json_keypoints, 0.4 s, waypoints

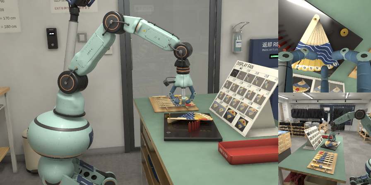R 476 -230 92, 0 4 -100, 22 98 4, 34, tips 0 -26 133, 22 13 133, -21 12 133. Base. Camera 110 -1499 452, 12 97 -22, 99 -13 -3
{"arm": {"points": [476.0, -233.8, 212.4, 470.4, -256.1, 91.5, 482.2, -203.0, 93.4], "thumb": [0.0, -25.6, 132.5], "index": [21.8, 12.7, 132.7], "middle": [-21.4, 12.4, 132.6]}, "base": [0.0, 0.0, 0.000]}

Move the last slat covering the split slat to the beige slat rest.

{"arm": {"points": [472.3, -286.2, 177.0, 465.7, -312.3, 56.9, 479.9, -260.1, 57.0], "thumb": [0.0, -25.9, 132.5], "index": [21.6, 12.8, 132.6], "middle": [-20.8, 12.6, 132.1]}, "base": [-0.1, 0.0, 0.000]}
